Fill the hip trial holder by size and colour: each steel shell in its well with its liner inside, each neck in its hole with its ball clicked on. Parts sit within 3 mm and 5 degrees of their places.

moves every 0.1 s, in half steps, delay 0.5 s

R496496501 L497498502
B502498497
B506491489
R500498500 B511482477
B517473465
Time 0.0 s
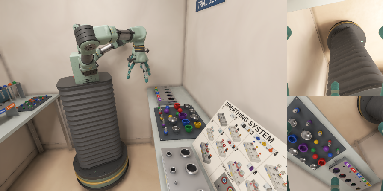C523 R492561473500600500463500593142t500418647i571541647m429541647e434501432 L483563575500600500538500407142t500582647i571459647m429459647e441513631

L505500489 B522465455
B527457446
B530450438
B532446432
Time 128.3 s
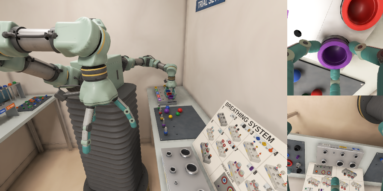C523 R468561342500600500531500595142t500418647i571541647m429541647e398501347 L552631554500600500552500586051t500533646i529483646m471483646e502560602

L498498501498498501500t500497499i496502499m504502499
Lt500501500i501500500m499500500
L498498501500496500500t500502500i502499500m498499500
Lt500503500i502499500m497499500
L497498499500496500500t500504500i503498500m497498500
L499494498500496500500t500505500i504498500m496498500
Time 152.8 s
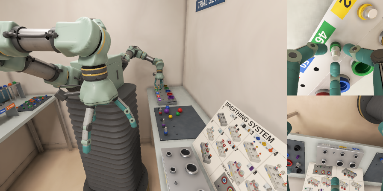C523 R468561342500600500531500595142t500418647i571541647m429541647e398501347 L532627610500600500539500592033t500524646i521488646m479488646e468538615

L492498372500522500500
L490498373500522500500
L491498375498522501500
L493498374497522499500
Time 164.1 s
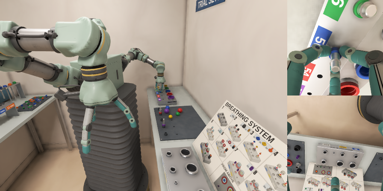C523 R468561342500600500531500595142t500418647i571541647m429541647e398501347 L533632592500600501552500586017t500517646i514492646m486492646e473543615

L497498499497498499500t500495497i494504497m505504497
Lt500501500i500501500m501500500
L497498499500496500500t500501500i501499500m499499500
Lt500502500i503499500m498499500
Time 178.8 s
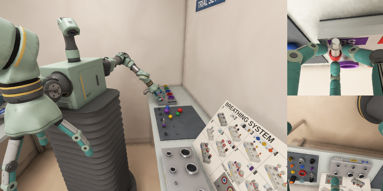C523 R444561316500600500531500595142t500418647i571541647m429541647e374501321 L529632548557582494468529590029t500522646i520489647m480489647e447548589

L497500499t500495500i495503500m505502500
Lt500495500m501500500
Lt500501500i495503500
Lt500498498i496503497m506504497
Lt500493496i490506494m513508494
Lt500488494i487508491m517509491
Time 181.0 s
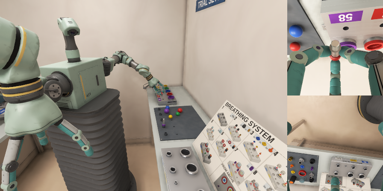C523 R444561316500600500531500595142t500418647i571541647m429541647e374501321 L529618548557582494469529590016t500515646i513493646m485492646e442546590

L497506443516514530500
L497508436518516534500
L496508435519516535500
L496508435518516536500t500492497i490506495m511507495
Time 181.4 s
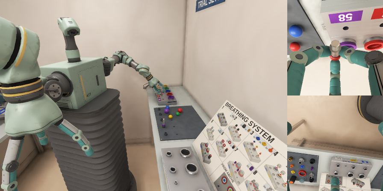C523 R444561316500600500531500595142t500418647i571541647m429541647e374501321 L529618547556582494469528591016t500515646i513493646m485491646e442546590

L498506433517516535500
L498506433518516534500m511507494
L495508433518516534500
L495508433519516535500
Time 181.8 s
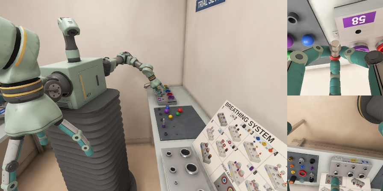C523 R444561316500600500531500595142t500418647i571541647m429541647e374501321 L529620538541591498472515595016t500515646i513493646m485491646e455548587

L496508435518516536500
L498508433519516535500
L496508435519514535500e588504410
L496510435518516534500e584498403
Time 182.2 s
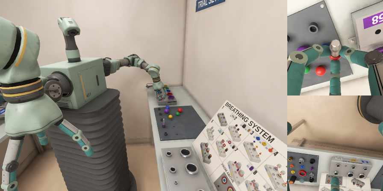C523 R444561316500600500531500595142t500418647i571541647m429541647e374501321 L528622526520598505481499598016t500515646i513493646m485492647e473554579

L496508435518516534500
L498510433517516535500
L498510433518516534500
L496510435517516535500
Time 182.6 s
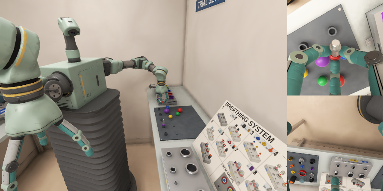C523 R444561316500600500531500595142t500418647i571541647m429541647e374501321 L527624515499599515493485599016t500515646i513493646m485492647e491557565

L496510435518516534500
L496510435518516534500
L496510435518516534500
L496510437517514532500
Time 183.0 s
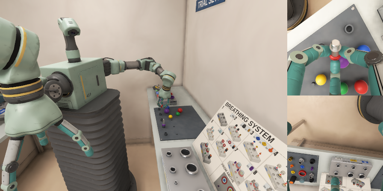C523 R444561316500600500531500595142t500418647i571541647m429541647e374501321 L526626503480594528507473596016t500515646i513493646m485492647e505557547

L496510442516514530500
L495508455513512525500
L496506466508510519500
L497502482505504511500
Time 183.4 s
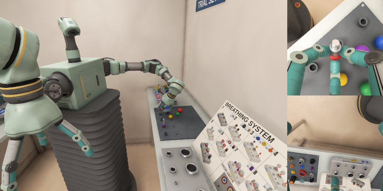C523 R444561316500600500531500595142t500418647i571541647m429541647e374501321 L525628491464584541524466591016t500515646i513493646m485492647e515557526

hold
L498498501
hold
hold
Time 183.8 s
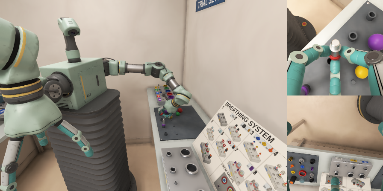C523 R444561315500600500531500595142t500418647i571541647m429541647e373501321 L525630480453570553539463584016t500515646i513493646m485492647e518558504

hold
hold
hold
L498498504
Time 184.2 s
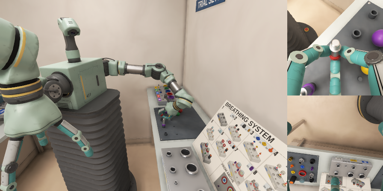C523 R444561315500600500531500595142t500418647i571541647m429541647e373501321 L524630477450567555542463583016t500515646i513493646m485492647e518559498

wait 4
L498502504
L498508504
L498512504
L498512504
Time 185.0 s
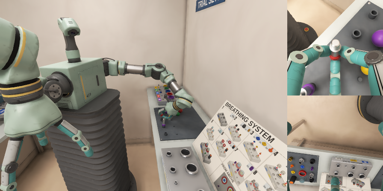C523 R444561315500600500531500595142t500418647i571541647m429541647e373501321 L524630478450567555542463583016t500515646i513493646m485492647e518559498

L497510502
L497510502
L497510502m510508494
L499512503
L499512503
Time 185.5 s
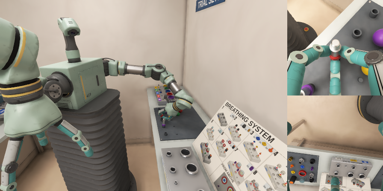C523 R444561315500600500531500595142t500418647i571541647m429541647e373501321 L524632478450567555542463583016t500515646i513493646m485492647e518560498

hold
L497504502t500489495i488507494m511507495
Lt500488493i486507492m512507494
Lt500486493i485508491m513508493
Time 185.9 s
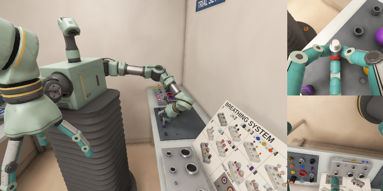C523 R444561315500600500531500595142t500418647i571541647m429541647e373501321 L524634478450567555542463583016t500515646i513493646m485492647e518562497

hold
L499498503
hold
hold
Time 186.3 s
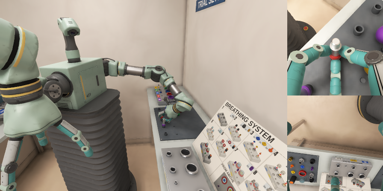C523 R444561315500600500531500595142t500418647i571541647m429541647e373501321 L524636478450567555542463583015t500516646i514494646m486493646e518563497

L497498502
hold
Lt500493497i492505496m507504497
Lt500499500i500501500m501500500
Lt500501500i501499500m499499500
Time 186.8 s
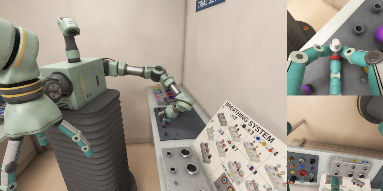C523 R444561315500600500531500595142t500418647i571541647m429541647e374501321 L525636478450567555542463583015t500515646i513493646m486493646e518563497

Lt500502500i502499500m498498500
Lt500503499i503498499m496498500
Lt500505499i505497499m494496500
Lt500505500i504497500m493495501
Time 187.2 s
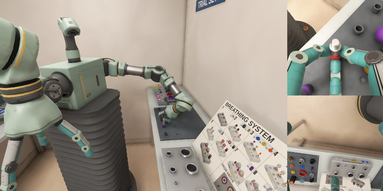C523 R444561315500600500531500595142t500418647i571541647m429541647e373501321 L525636478450567555542463583015t500515646i513493646m485493646e518563497

Lm493495502
L500496500m493495503
L505492497m493495503
L509480489i501499500
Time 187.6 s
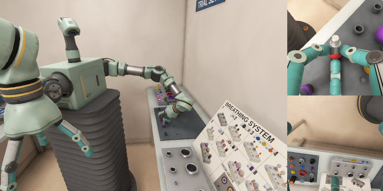C523 R444561315500600500531500595142t500418647i571541647m429541647e373501321 L524636478450567555542463583020t500518646i516492646m484492645e518563497

L518462480m501500500
L520440476m503502499
L518422480
L511428488
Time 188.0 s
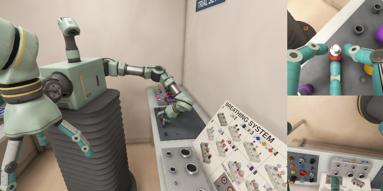C523 R444561315500600500531500595142t500418647i571541647m429541647e373501321 L524635478450567555542463583028t500523646i519489646m482490645e518563497

L505456497m501501500
hold
hold
L497498502
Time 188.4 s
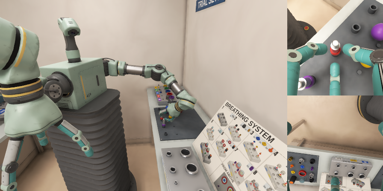C523 R444561315500600500531500595142t500418647i571541647m429541647e373501321 L528630474450567555542463583033t500523646i520489646m477487647e518559492

hold
hold
L495498506493502497500t500502500i501499500m500499500
L494496509487504492500
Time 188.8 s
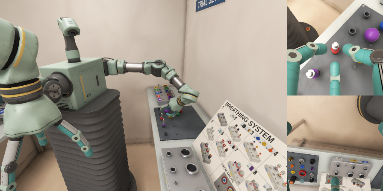C523 R444561315500600500531500595142t500418647i571541647m429541647e373501321 L529621472450567555542463583031t500523646i520488646m479488647e519552491

L491496511478508486500t500501500
L487496514472510481500
L486496515468512478500
L487496516468510478500
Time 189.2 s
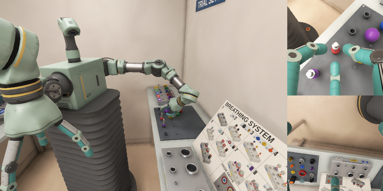C523 R444561315500600500531500595142t500418647i571541647m429541647e373501321 L529621472450567555542463583031t500523646i520488646m479488647e519552491

L487494516468510478500
L487496516468510478500
L486496515468512478500
L486496515466512480500
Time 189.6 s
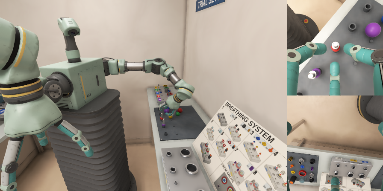C523 R444561315500600500531500595142t500418647i571541647m429541647e373501321 L528621474460578548543470585033t500525646i521488646m479487647e519551502

L487496516466512480500
L487496516468510478500
L487498516469510480500
L487498514470510482500
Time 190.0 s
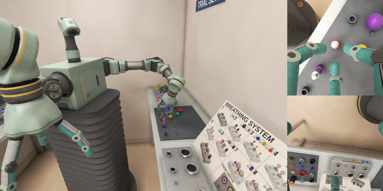C523 R444561315500600500531500595142t500418647i571541647m429541647e373501321 L526621476474591533546481587033t500525646i521488646m479487647e517552519

L489498512475508485500
L491498508482506488500
L495498506490504492500
hold
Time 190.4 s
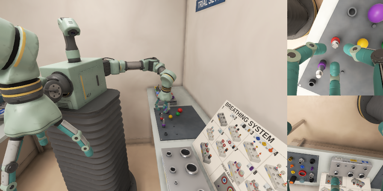C523 R444561316500600500531500595142t500418647i571541647m429541647e374501321 L524621478489598515550492586033t500525646i521488646m479487647e512555535

hold
hold
L498512501
L501528502
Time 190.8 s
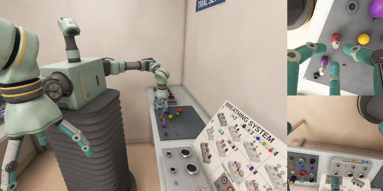C523 R444561316500600500531500595142t500418647i571541647m429541647e374501321 L523621479499600501554500584033t500525646i521488646m479487647e506558546

L501548502
L501558502
L499558503
L498550501
L497538502
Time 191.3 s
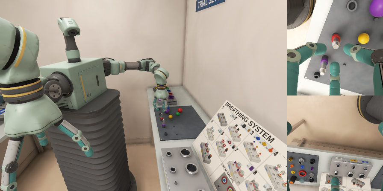C523 R444561315500600500531500595142t500418647i571541647m429541647e374501321 L523621479500600500555500584033t500525646i521488646m479487647e505559547

L498526501
L497514502
L498504501
hold
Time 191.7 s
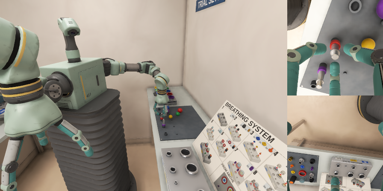C523 R444561316500600500531500595142t500418647i571541647m429541647e374501321 L524631479499600500555500584033t500525646i521488646m479487647e505564547

hold
Lt500496500i497502500m504503500
hold
Lt500496500i496502500m504503500
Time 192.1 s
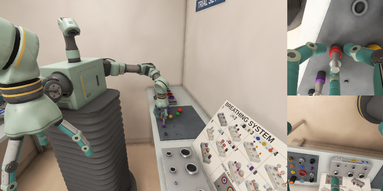C523 R444561316500600500531500595142t500418647i571541647m429541647e374501321 L523637479499600500555500584033t500525646i521488646m479487647e504567546

Lt500496500i496502500m505503499
Lt500496500i496502500m505503500
Lt500496500i496502500m504503500
Lt500501500i496502500m499500500
Lt500499500i500501500m502501499
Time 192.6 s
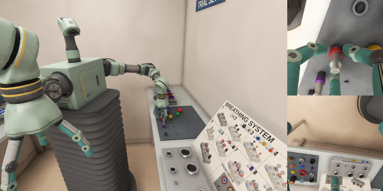C523 R444561316500600500531500595142t500418647i571541647m429541647e374501321 L523637479500600500555500584028t500522646i520489646m482489647e504567546

Lt500493497i493504496m509505495
Lt500488495i488507493m515509492
L499496503t500488495i487507493m515509492
L498480501500498500500t500489495
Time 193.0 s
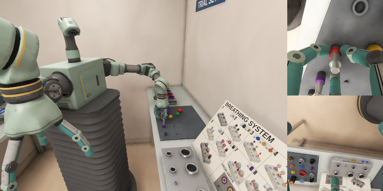C523 R444561316500600500531500595142t500418647i571541647m429541647e374501321 L523637479500600500555500584020t500518647i516491646m485491647e504567546

L499464506
L502450523499494498500
L504446551500494500500
L508458585500492500500t500489495i487508493m514509492
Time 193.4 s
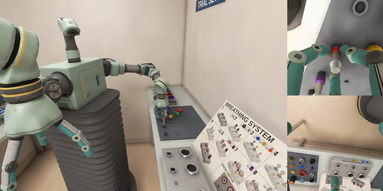C523 R444561316500600500531500595142t500418647i571541647m429541647e374501321 L523637479500600500555500584017t500517646i514492646m486492646e504567546

L511472611500490500500t500487494i485509492m516510491
L513488627500490500500t500486493i484510490m518512489
L515494633500490500500t500485492i483510489m519512488
L513498635500490500500t500489495i488506494m513509493
